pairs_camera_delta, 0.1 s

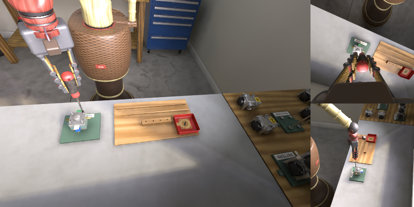R -273 -68 459, -12 62 78, 81 -39 44, 31. Camera 601, 13 -62 -77

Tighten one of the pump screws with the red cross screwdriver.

position x=-1 y=-2 z=-3 rotation rx=+3.2 ry=-15.3 rz=-18.9 grip=-9
